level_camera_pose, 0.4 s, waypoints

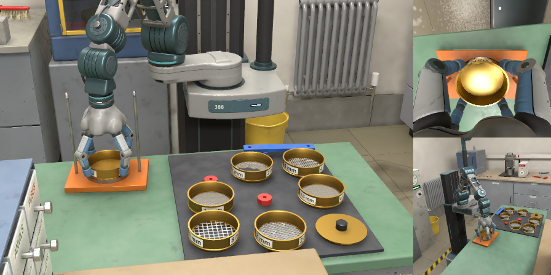R -254 658 1182, 0 100 0, 74 0 -67, 101, tips 0 -59 157, 60 0 158, 0 60 158, -60 0 158. Base. Camera 707, 0 45 89, 100 0 0
R436665545500600500574500433101t500500500i500500500m500500500r500500500 B500500500

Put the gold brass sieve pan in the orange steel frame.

R436662545500600500574500433111t500494500i506500500m500506500r494500500 B500500499
